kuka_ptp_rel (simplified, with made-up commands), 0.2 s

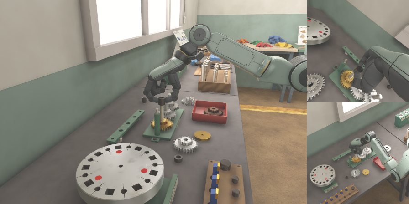R joints 0 12 102 15 -78 -14, 635 80 107, -1 9 -100, 95 31 2, 8, tips 22 36 129, 24 74 131, 8 54 76, -13 51 68. Torso joints 743. Base. Camera 417 767 395, 32 -87 -37, -94 -34 -1

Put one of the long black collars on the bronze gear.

PTP_REL {A1 -0.07, A2 -0.81, A3 -1.53, A4 -0.11, A5 2.76, A6 -0.82}
GRIP(0.0)
